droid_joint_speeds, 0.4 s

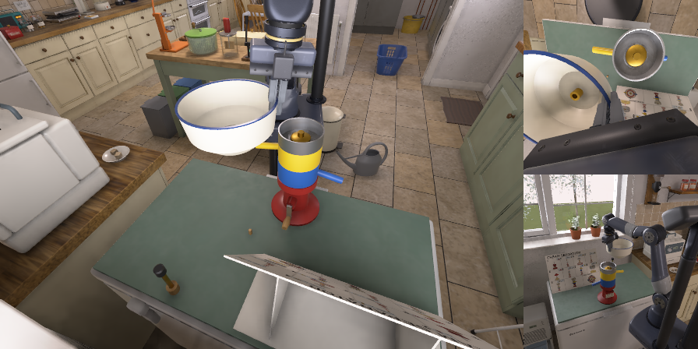R joints -5 27 58 -7 94 -4, 538 19 398, 1 -12 -99, -15 98 -12, 3. Torso joints 580. Base. Camera 991 58 645, -71 -12 -69, -12 99 -5

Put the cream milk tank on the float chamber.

[-0.47, -0.14, 0.09, 0.00, 0.11, 0.46, 1.00, 0.000, 0.000, 0.000, 0.000]
